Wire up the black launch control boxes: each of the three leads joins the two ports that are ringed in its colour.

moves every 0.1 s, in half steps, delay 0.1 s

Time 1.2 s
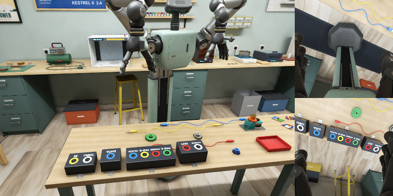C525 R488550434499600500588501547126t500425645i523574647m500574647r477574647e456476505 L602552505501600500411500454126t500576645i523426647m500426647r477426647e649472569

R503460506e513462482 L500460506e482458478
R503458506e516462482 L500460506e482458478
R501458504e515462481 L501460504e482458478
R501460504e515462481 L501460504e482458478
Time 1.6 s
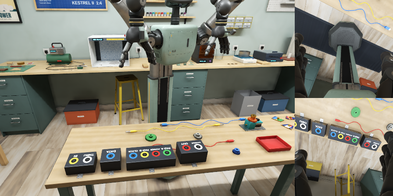C525 R488541434499600500588501547126t500425645i523574647m500574647r477574647e456467506 L602542505501600500411501454126t500576645i523426647m500426647r477426647e649463569

R501462504e513464479 L501462504e484460477
R503462506e515462481 L501462504e482460478
R503460506e515462481 L501462504e482458478
R501460507e515462481 L500462506e482458478
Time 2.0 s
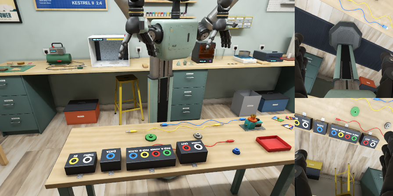C525 R488532434499600500588501547126t500425645i523574647m500574647r477574647e456458505 L602534504501600500411500454126t500576645i523426647m500426647r477426647e649455569

R500462506e513464479 L500462506e482458478
R501460504e515462481 L501462504e481458477
R501458504e516462479 L501460504e481458477
R503460506e515462481 L501462504e481458477
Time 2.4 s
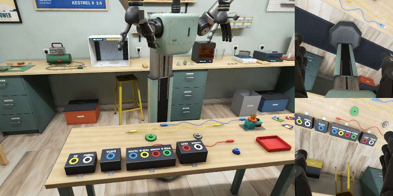C525 R488523434499600500588501547126t500425645i523574647m500574647r477574647e456449506 L602525505501600500411501454126t500576645i523426647m500426647r477426647e649445569

R503462506e515462481 L500462506e482458475
R503466506e513464479 L501466507e484460474
R501472504e511470476 L503474506e485464473
R501484504e512482478 L501484504e484476474
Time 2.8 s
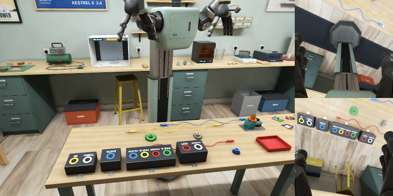C525 R488515434499600500589501547126t500425645i523574647m500574647r477574647e456440506 L602517505501600500411501454126t500576645i523426647m500426647r477426647e649437569

R503494506
hold
hold
hold
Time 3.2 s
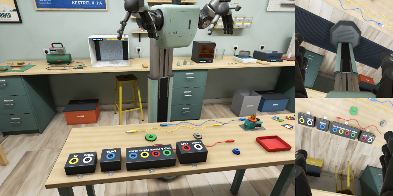C525 R488514434499600500588501547126t500425645i523574647m500574647r477574647e455437505 L602515504501600500411501454126t500576645i523426647m500426647r477426647e649434568

hold
R500500506 Li500495498r500495498
Li500487494r500487494
Li500477487r500477487
hold
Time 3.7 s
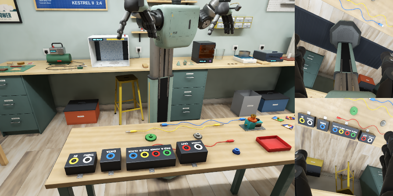C525 R488513434499600500588501547126t500425645i523574647m500574647r477574647e455437505 L602515505501600500411501454126t500576645i523418643m500426647r477418643e649434569

Li500484489r500484489
Li500491492r500491493
hold
hold
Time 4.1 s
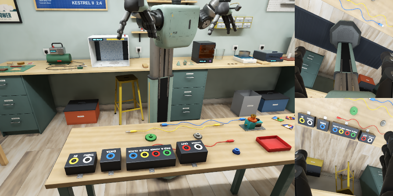C525 R488513434499600500588501547126t500425645i523574647m500574647r477574647e455437505 L602515505501600500411501454126t500576645i523399631m500426647r477399631e649434569

Lr500499499
Ri500505498r500505498 Li500499500
Ri500514493r500514493
Ri500523487r500523487
hold
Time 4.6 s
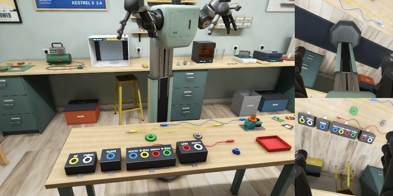C525 R488513434499600500588501547126t500425645i523578645m500574647r477578645e455437505 L602515505501600500411501454126t500576645i523396628m500426647r477399630e649434569

Ri500513491r500513491
Ri500509493r500509493
hold
hold
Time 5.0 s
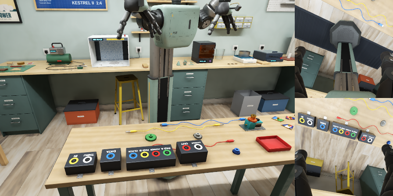C525 R488513434499600500588501547126t500424645i523599633m500574647r477599633e455437505 L602515505501600500411501454126t500576645i523397629m500426647r477399630e649434569

Ri500501499r500501499
L500504503499500501500
L497510500497502503500
L492516494497502506500
L485524487495504510500
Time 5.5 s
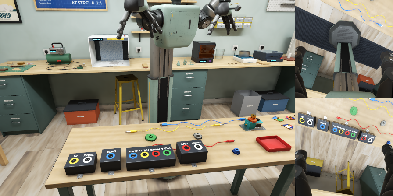C525 R488513434499600500588501547126t500424645i523602629m500574647r477602629e455437505 L602516504500600499411499454126t500576645i523397629m500426647r477399630e650434568

L478534482493504512500r500498498
L472540479491504514500
L464544476491504520500
L454546474488502525500e520554448
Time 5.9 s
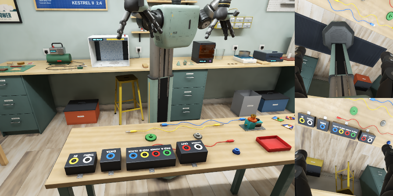C525 R488513434499600500588501547126t500424645i523602629m500574647r477602629e455437505 L597523499492599494410490457126t500576645i523397629m500426647r477399631e654440564

L446546471486500529500e524564447
L440544471485498533500e524570450
L434540471485494536500e526578451
L432532471486488541500e527584456
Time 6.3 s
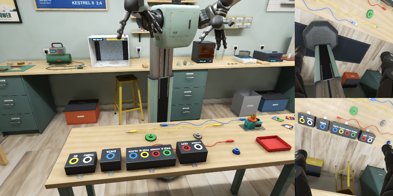C525 R488513434499600500588501547126t500424645i523602629m500574647r477602629e455437505 L585532492471595486414468459126t500576645i523397629m500426647r477399631e662453557

L430524472486484546500e525590463
L432516474487480548500e525594468
L439506473489476549500e524602472
L449498471491470552500
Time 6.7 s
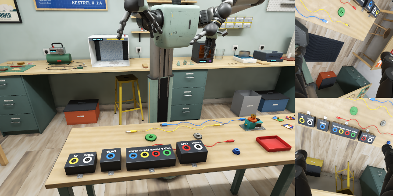C525 R488513434499600500588501547126t500424645i523602629m500574647r477602629e455437505 L569537484446579472434439455126t500576645i523397629m500426647r477399631e669471552

L461490473494466552500
L474486472498464554500e514600495
Re516504476 L487484471500462552500e510604499
L502486470503460550500e506598503
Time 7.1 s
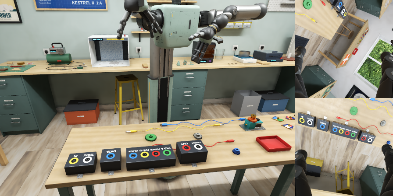C525 R488513434499600500588501547126t500424645i523602629m500574647r477602629e455437505 L559535477429554454474420447126t500576645i523397629m500426647r477399631e676492553

L516488474506460547500e503586509
L526492478507460546500e501578513
L533496480509462541500e497570511
L539502483509464536500e494566511
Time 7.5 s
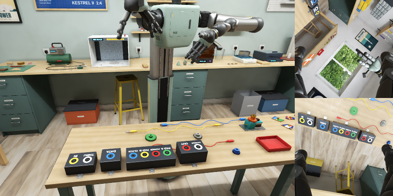C525 R488513434499600500588501547126t500424645i523602629m500574647r477602629e455437505 L561532470431530434520421443126t500576645i523397629m500426647r477399631e679511558

L540506487509468533500
L538508491509470530500
L536510494508474523500
L533510497506480519500e490534501
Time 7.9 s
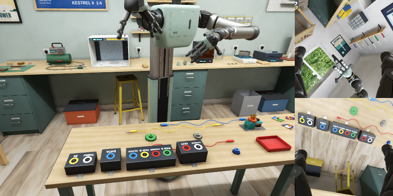C525 R488513434499600500588501547126t500424645i523602629m500574647r477602629e455437505 L570532466443520420552434446126t500576645i523397629m500426647r477399631e679522564

L525508501505486514500
L517508503504490510500
R503500506 L508504503
L503502503499498501500
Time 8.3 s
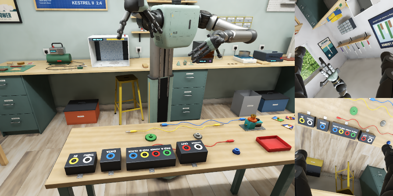C525 R488513434499600500588501547126t500424645i523602629m500574647r477602629e455438505 L575534465451518415565443450126t500576645i523397629m500426647r477399631e679528568

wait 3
L501502504500500500500
hold
R500504503
R496516498497496500500
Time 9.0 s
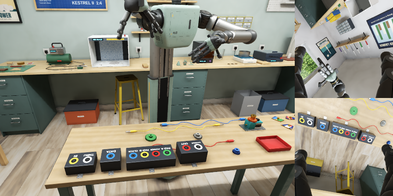C525 R488513434499600500588501547126t500424645i523602629m500574647r477602629e455437505 L575534465451517414566443451126t500576645i523397629m500426647r477399630e679528568

R492534491494492500500
R488552484494490500500
R488570478493486498500
R490588474489482497500
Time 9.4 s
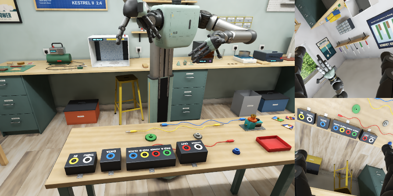C525 R486520431499600497586502551126t500424645i523602629m500574647r477602629e452441503 L575534465451517414566443451126t500576645i523397629m500426647r477399630e679528568

R495604472485480492500e473554465
R502614473482482490500
R512624478478482488500
R526630484475484485500
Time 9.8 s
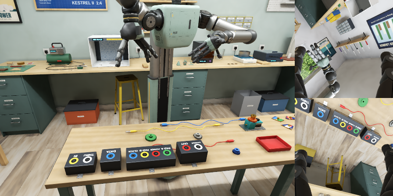C525 R485542424505599488578503562126t500424645i523602629m500574647r477602629e444452499 L575534465451517414566443451126t500576645i523397629m500426647r477399630e679528568

R538630491472486479500e463592475
R551626502471492475500e464596482
R560614515471500472500e465600489
R564600525471506472500e469598496
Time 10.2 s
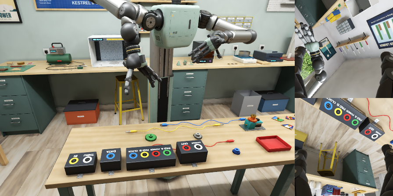C525 R494570420521593471572505569126t500424645i523602629m500574647r477602629e434471496 L575534465451518414566443451126t500576645i523397629m500426647r477399630e679528568

R564584533473514471500e473602501
R561568539474522469500e471604513
R554554543477528470500
R544544550482534473500
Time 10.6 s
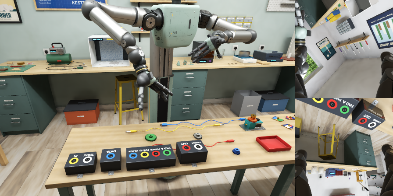C525 R508588424536580451579501561126t500424645i523602629m500574647r477602629e427491497 L575534465451517414566443451126t500576645i523397629m500426647r477399630e679528568

R534534551487538474500e480630543
R524528555494540476500e484628553
R512522554498540480500e490610553
R505518553501538483500
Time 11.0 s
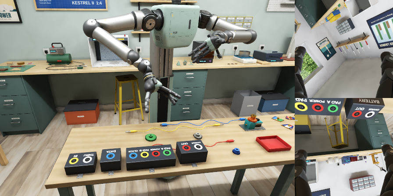C525 R516596434534568435592489537126t500424645i523602629m500574647r477602629e423514505 L575534465451517414566443451126t500576645i523397629m500426647r477399630e679528568

R503518550503534486500
R498518548506530489500
R497516544509524492500
R500512535506518495500
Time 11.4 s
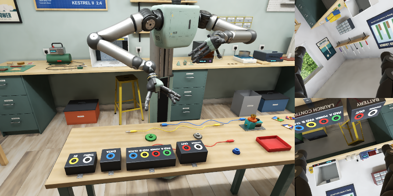C525 R516599443523567429597478511126t500424645i523602629m500574647r477602629e423530515 L575534465451517414566443451126t500576645i523397629m500426647r477399630e679528568

R502510526504512496500
R502506517
hold
hold
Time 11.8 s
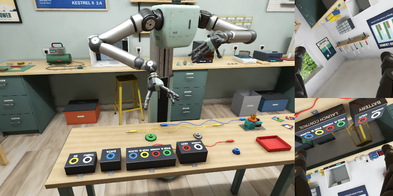C525 R515601448519569430597475501126t500424645i523602629m500574647r477602629e423534518 L575534465451517414566443451126t500576645i523397629m500426647r477399630e679528568

hold
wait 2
R504504510
hold
hold
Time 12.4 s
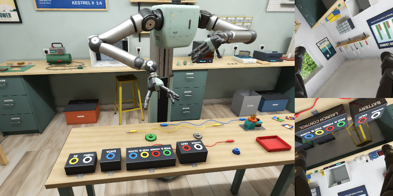C525 R515601448519569430597475501126t500424645i523602629m500574647r477602629e423534518 L575534465451517414566443451126t500576645i523397629m500426647r477399630e679528568

hold
R504506507500502500500t500503500m500497500 L506510503504494504500t500497500m500504500r500499499
R503508506500506500500t500507500m500493500 L510518502510488507500t500493500m500507500
R503510506501510499500t500510500m500490500 L516528502515482513500t500490500m500510500
